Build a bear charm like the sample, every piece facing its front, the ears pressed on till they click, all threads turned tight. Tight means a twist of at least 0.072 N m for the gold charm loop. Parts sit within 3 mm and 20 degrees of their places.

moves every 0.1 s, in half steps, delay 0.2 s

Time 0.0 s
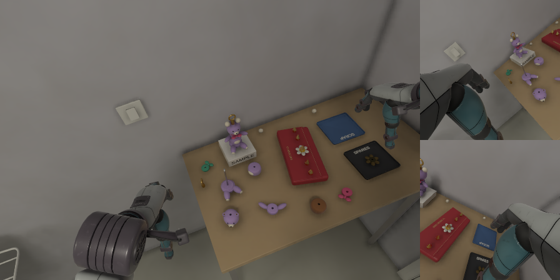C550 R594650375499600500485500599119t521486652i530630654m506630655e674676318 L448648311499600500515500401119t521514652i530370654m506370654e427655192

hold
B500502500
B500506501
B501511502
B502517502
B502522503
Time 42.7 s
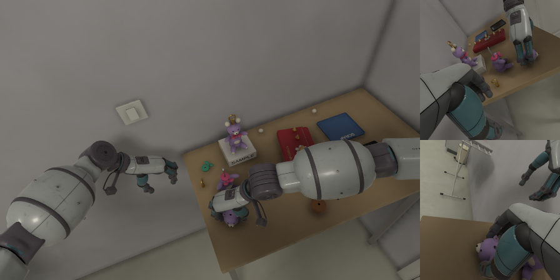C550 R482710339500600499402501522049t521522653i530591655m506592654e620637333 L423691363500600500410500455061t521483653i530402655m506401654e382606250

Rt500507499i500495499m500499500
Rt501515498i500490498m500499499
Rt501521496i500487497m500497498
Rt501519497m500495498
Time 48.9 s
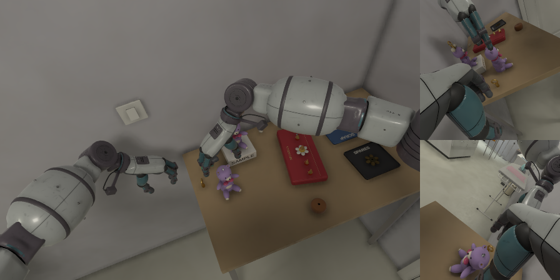C550 R480675371501600501410502456077t522494653i524622655m507562620e600623336 L423691363500600500410500455061t521483653i530402655m506401654e382606250

hold
hold
hold
R500468500t500506501i500495501
R503434504t500509502i500489502e503460504
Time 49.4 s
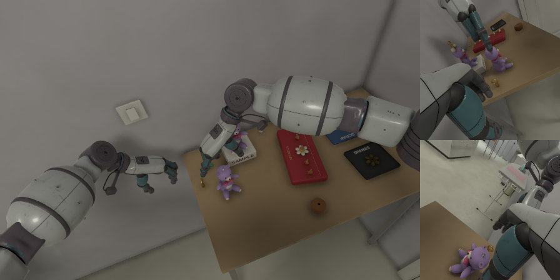C550 R480675371501600501410502456086t522486652i522629653m508555594e600623336 L423691363500600500410500455061t521483653i530402655m506401654e382606250

R515418523504506502500t500511501i500487501e515426505
R533426547505512503500t499511501i499488501e530430503
R551442574509518504500t499511500i499489500e541454502
R561464590511522505500t500511500i500489500
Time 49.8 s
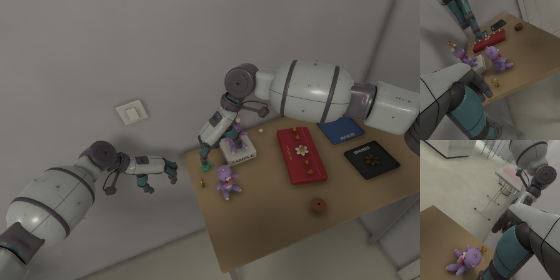C550 R482662375501600503409502458069t522496653i522617655m508555594e602614337 L423691363500600500410500455061t521483653i530402655m506401654e382606250

R566472601513524506500t500510500i500489500
R566474601515524505500t500510500i500489500
R566476599516524503500t500510500i500489500
R564478598516524503500t500509500i500489500
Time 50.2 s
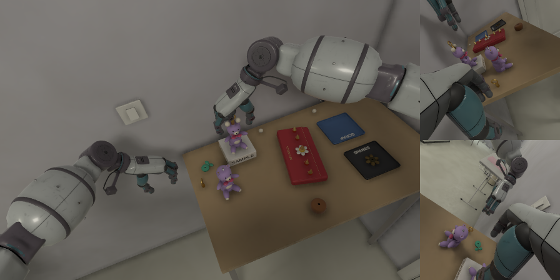C550 R495653395498599511403501474050t521509654i522603655m508555594e611608337 L423691363500600500410500455061t521483653i530402655m506401654e382606250

R562486597516524503500t500509500i500495500e529488496
R563500595514524503500t500509500i500495500e523490498
R556522585515522501500t500499500i500498500e519506498
R548548575513518500500t501502499i501493499m500500498e512522499
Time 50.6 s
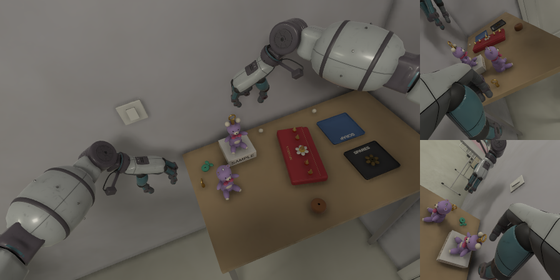C550 R509649416498597522400500492034t521520654i522593655m508555593e618606336 L423691363500600500410500455061t521483653i530402655m506401654e382606250

R536566555509514500500i500499500m501500500e507532499
R523582536507508499500t500505500i500498500e505540498
R509588518504504500500t500504500m500500501e503544499
R504584506t500504500e501544498
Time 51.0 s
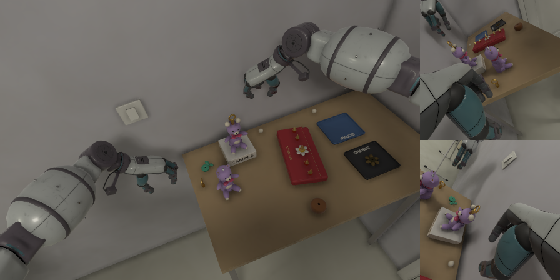C550 R519660431501596529400500505029t522523653i522589654m509554592e620610336 L423691363500600500410500455061t521483653i530402655m506401654e382606250

R502584501t500505499i501493499m500500499e499544497
R500580500503500499500t499500500i500499500m499500500
R499582497t500502500i500498500m500500499
R498580499t500499501i500503501m500500501
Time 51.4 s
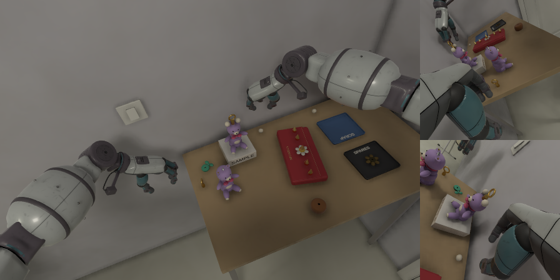C550 R521678433502595530400500506022t522528653i523586654m509554593e620619336 L423691363500600500410500455061t521483653i530402655m506401654e382606250

R500576500i500502500
R501566498e492532494
R500538500
hold
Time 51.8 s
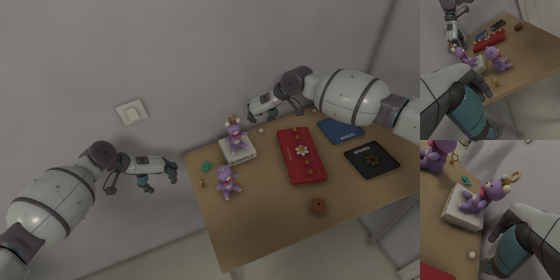C550 R520696433502595531400500506024t521527653i523588655m509554593e618630334 L423691363500600500410500455061t521483653i530402655m506401654e382606250

hold
hold
R496518509t500503500
R493538519499500502500t500506500i500496501
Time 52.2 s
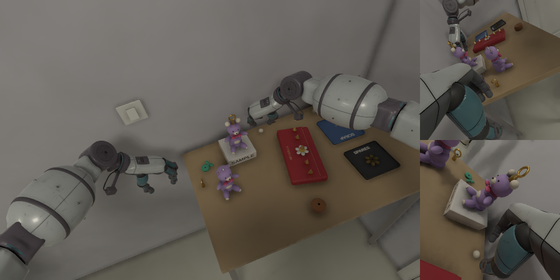C550 R520698433502595531400500506024t522527654i523588654m509554593e617632334 L423691363500600500410500455061t521483653i530402655m506401654e382606250

R491546518t500506500
R493542514t500505500i500495500
R497536507t500505500i501494500
R499528502t500504500i501493500
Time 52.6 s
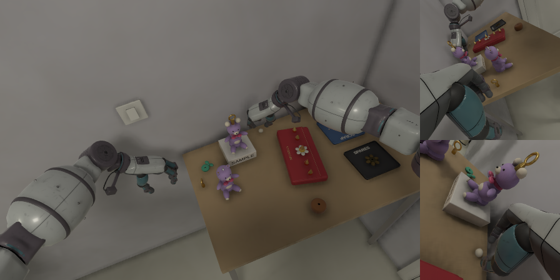C550 R519706436501595530400500506017t522532654i523585655m509554593e612636334 L423691363500600500410500455061t521483653i530402655m506401654e382606250

R500520500t500504500
R500520500t499505500i500493500
Rt499505500i500493500
Rt500505500i501494500
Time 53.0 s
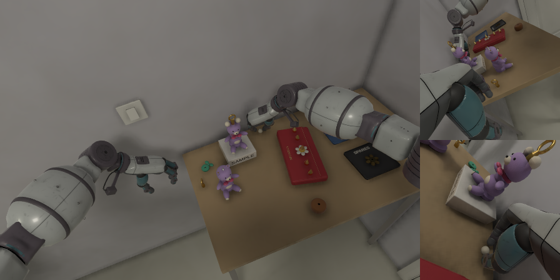C550 R519712437501595530400500506009t522537654i524578655m509554593e608640333 L423691363500600500410500455061t521483653i530402655m506401654e382606250

Rt500501499i500497499
Rt501506498i501492497m500500498
Rt501511497i502487496m500499496
Rt502515496i503484495
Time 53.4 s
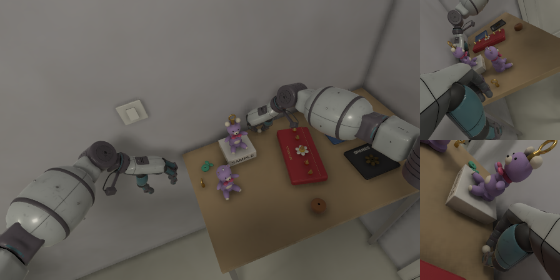C550 R518712437501595531400499506005t521540654i524575656m509554593e608641332 L423691363500600500410500455061t521483653i530402655m506401654e382606250

Rm500500496
Ri503484495m500500496
Rm500500496
R504508500m500500496
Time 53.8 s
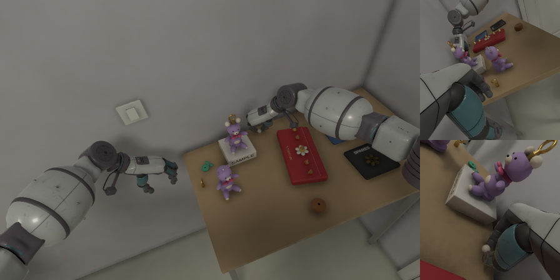C550 R518712437501595531400499506002t521542653i524574655m509554589e608641332 L423691363500600500410500455061t521483653i530402655m506401654e382606250

R504502500m500500496
R504476500e510478507
R504444502t502514496i502485495m500500496e517460511
R502414501e522448510
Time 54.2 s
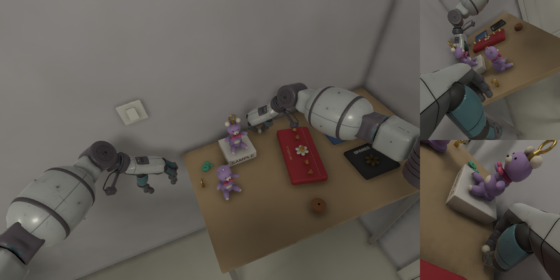C550 R518712437501595531400499506002t521541653i525573655m509554584e608641332 L423691363500600500410500455061t521483653i530402655m506401654e382606250

R501406498e520448510
R500402500m500501498e516446508
R500404500e512448508
R498402499498502499500e513446506
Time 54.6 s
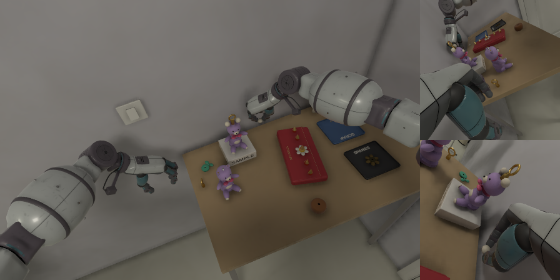C550 R519693437502595531400500506002t521541653i524573655m509554580e613631335 L423691363500600500410500455061t521483653i530402655m506401654e382606250

R495404493498504499500e513444504
R488404479500510500500e523438502
R478406463500516500500e530430499
R465424439500524500500e532426498
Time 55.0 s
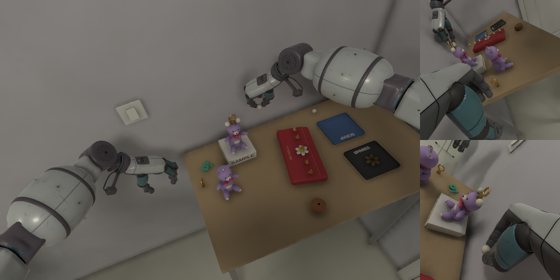C550 R518672436503595530400500508003t521541653i524573655m509555579e616619336 L423691363500600500410500455061t521483653i530402655m506401654e382606250

R453446422500532500500e527422495
R450472411500538500500e516434494
R445492407499540502500e502466496
R441508402499540502500e485478499
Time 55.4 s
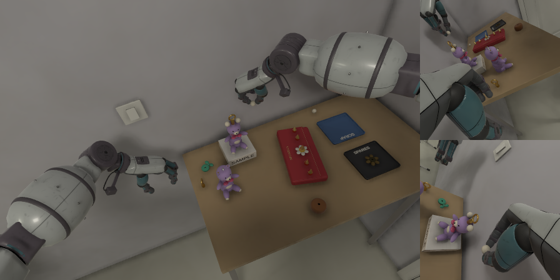C550 R510657421509595530404500528003t521541653i524573655m509555579e622602336 L423691363500600500410500455061t521483653i530402655m506401654e382606250

R439512401500542500500
R439518397500544500500
R437520396500544500500
R439524401500542500500e428520507
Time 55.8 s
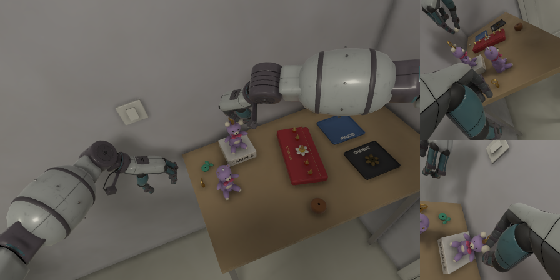C550 R498659399517595525417500556003t521541653i524573655m509555579e619595335 L423691363500600500410500455061t521483653i530402655m506401654e382606250

R444528409500538500500e431568509
R458544431498528499500e446602507
R475556459498518499500e462596501
R491562482
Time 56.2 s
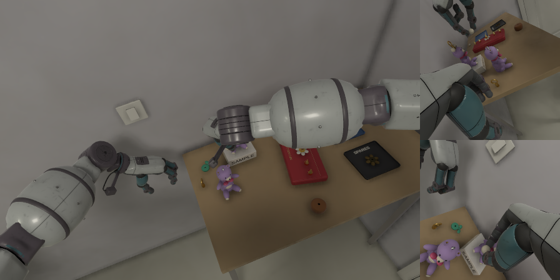C550 R485664378523595519437499578003t521541653i524573655m509555579e606600337 L423691363500600500410500455061t521483653i530402655m506401654e382606250

R496558494e490554497
R498538499e496542498
R500516500e498522499
hold
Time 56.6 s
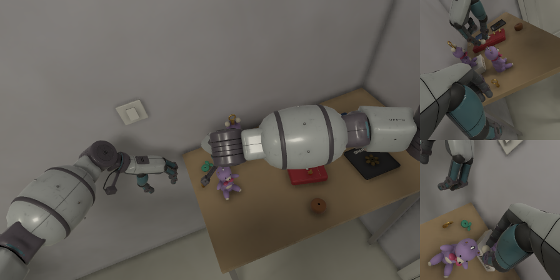C550 R483677375525595517442501581003t521541653i524573655m509555579e601617337 L423691363500600500410500455061t521483653i530402655m506401654e382606250

hold
R505506503t503515495m500501499
R509512504
R507514503500502500500
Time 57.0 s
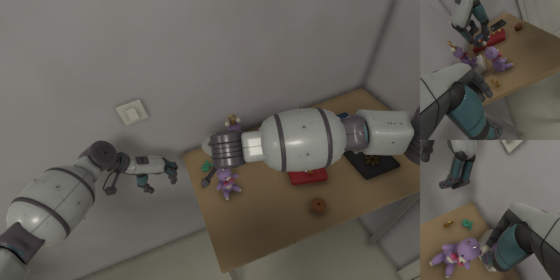C550 R483678375525595517442500581003t521541653i524573655m509555579e600619336 L423691363500600500410500455061t521483653i530402655m506401654e382606250

R502512501
R498510499
R498508499
R500506500
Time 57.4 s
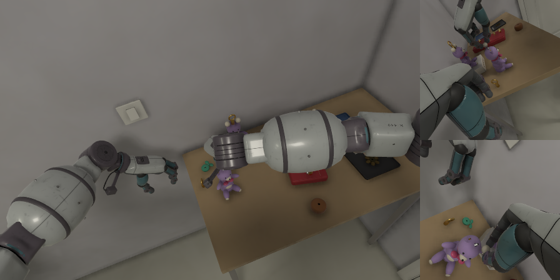C550 R485680375525595517442500582003t522541653i524573655m509556578e601621336 L423691363500600500410500455061t521483653i530402655m506401654e382606250

hold
hold
R500500500
Rt502511497i502489497
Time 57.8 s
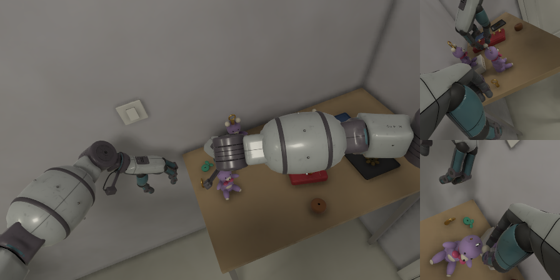C550 R484681375525595517442500582003t522541653i524573655m509556578e601622336 L423691363500600500410500455061t521483653i530402655m506401654e382606250

R500500500500498500500t501504499i501496499
Rt500499500i500501500
R500500500500500500500
R500500500500502500500t500499500i500501500
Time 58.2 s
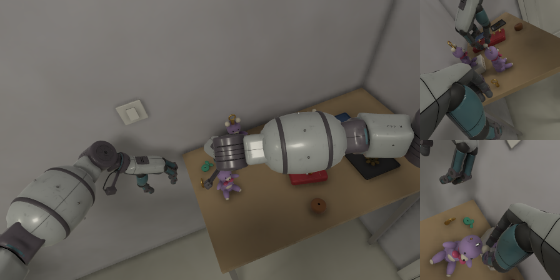C550 R484681375525595517442500581004t522540653i524574655m509556578e602622336 L423691363500600500410500455061t521483653i530402655m506401654e382606250

hold
R500500500500498500500t500497500i499503500
R500500500500500500500t500493500i498508499m500498503
R500494500t500490500i498511499m500500505
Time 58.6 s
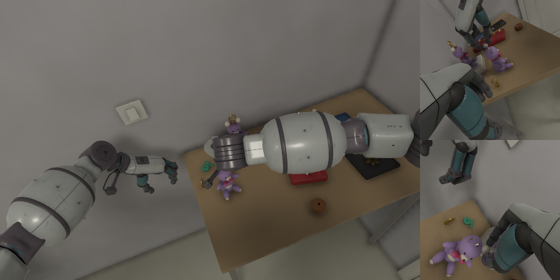C550 R484681375525595517442500582007t521539653i524575655m509556578e601622336 L423691363500600500410500455061t521483653i530402655m506401654e382606250

R500470500500502500500t500489500i499511499m500499510
R501442503t500494500i499507500e501464503
R503420504500502500500m500500504e503452504
R512416508499506502500m500500503e508454502
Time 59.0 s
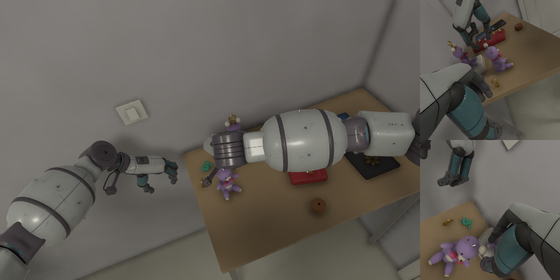C550 R485677375525595517443500582022t521528653i522587654m509555585e601621336 L423691363500600500410500455061t521483653i530402655m506401654e382606250

R541440529497520507500m500500503e526474501
R570470554495534511500e545496499
R587508564492542512500m500500503e554520499
R589528568493544514500e555530496
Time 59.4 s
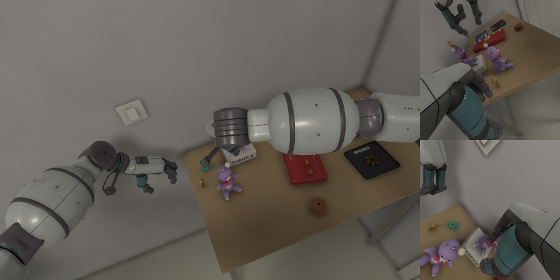C550 R490662379523596513452499588024t521527653i522589655m509555590e604612337 L423691363500600500410500455061t521483653i530402655m506401654e382606250

R592542567495544515500m500500502e556538494
R590538566499544515500e555534491
R592542562499544515500e552538490
R591538564500544513500e548536488
